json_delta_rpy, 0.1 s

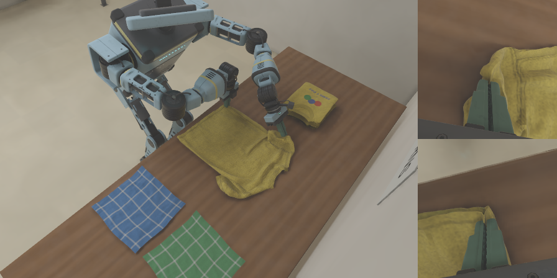R 442 107 810, 4 5 -100, 0 100 5, 2. L 757 136 825, 64 -2 -77, 0 -100 3, 2. Base. Camera 1059 -766 1903, -39 47 -79, 74 67 4

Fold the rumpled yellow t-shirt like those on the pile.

{"right": {"position": {"x": 0.0, "y": -3.2, "z": 3.5}, "rotation": {"roll": 0.6, "pitch": 0.1, "yaw": 0.0}, "grip": 0.00}, "left": {"position": {"x": -0.2, "y": -7.2, "z": 7.3}, "rotation": {"roll": -0.4, "pitch": -0.1, "yaw": 0.0}}}
